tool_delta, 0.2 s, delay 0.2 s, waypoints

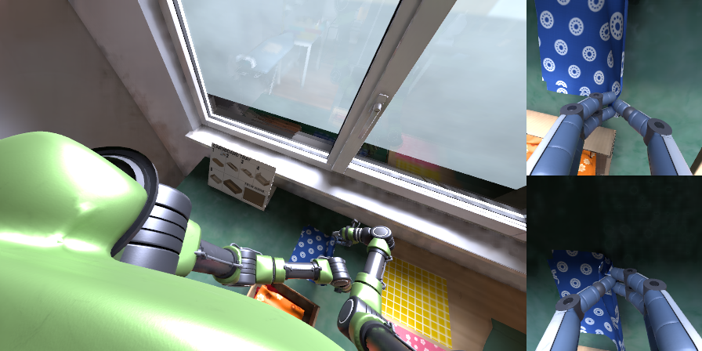R 383 933 237, -14 99 8, 88 16 -45, 0, tips 0 -7 145, 12 3 146, -12 4 146. L 290 934 56, -13 99 8, 88 16 -44, 0, tips 0 7 146, 12 -6 147, -12 -5 146. Base. Camera 1010, 0 83 56, 100 0 0

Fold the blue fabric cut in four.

R500562536494500500500t500529481i500477487m500478487 L500562536495500500500t500469479i500526486m500523487 B500500500
